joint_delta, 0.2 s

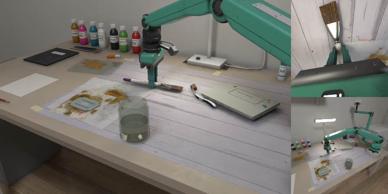R joints 24 66 45 69 -35, 596 -262 17, 0 0 -100, -19 98 0, 17. Camera 80 557 448, 50 -74 -45, -84 -54 -3

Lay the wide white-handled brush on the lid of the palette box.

R505450551496540492
